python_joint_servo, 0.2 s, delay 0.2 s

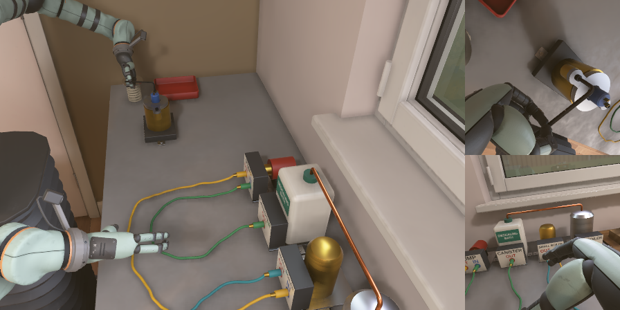R joints -14 41 1 140 48 -57 89, 382 -239 196, 36 70 -62, 89 -45 2, 81, tips 13 -10 103, 18 89 104, 3 90 105. L joints 19 84 -43 74 -62 91 -150, 361 428 144, -3 -100 -5, -6 -5 100, 0, tips 15 -31 90, 16 -43 92, 6 -38 52. Torso joints 263. Base. Camera 449 -720 751, 16 76 -63, 98 -20 1
right.servo_j([-0.248, 0.708, 0.025, 2.440, 0.843, -0.995, 1.554])
right.gripper.move(0.081)
right.move_thumb(0.013, -0.010, 0.103)
right.move_index(0.018, 0.089, 0.104)
right.move_middle(0.003, 0.090, 0.105)
left.servo_j([0.332, 1.466, -0.744, 1.291, -1.089, 1.588, -2.620])
left.gripper.move(0.000)
left.move_thumb(0.015, -0.031, 0.090)
left.move_index(0.016, -0.043, 0.092)
left.move_middle(0.006, -0.038, 0.052)
torso.move(0.263)
base.move(0.000, 0.000, 0.000)

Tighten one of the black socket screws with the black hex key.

right.servo_j([-0.249, 0.708, 0.026, 2.441, 0.842, -0.995, 1.554])
left.servo_j([0.322, 1.479, -0.737, 1.304, -1.076, 1.583, -2.612])
left.move_thumb(0.016, -0.040, 0.085)
left.move_index(0.018, -0.035, 0.087)
left.move_middle(0.006, -0.038, 0.053)
